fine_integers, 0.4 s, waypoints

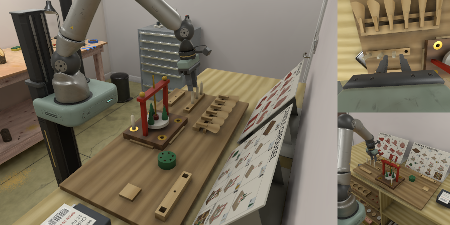R 523 209 972, 18 3 -98, 0 -100 -3, 32. Base. Camera 903 -687 1381, -42 77 -48, 88 48 -1
52286,20908,97246,-30999,102,-2798,3231,0,0,0

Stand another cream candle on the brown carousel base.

52343,20968,92921,-30956,106,-2673,3231,-1,20,0
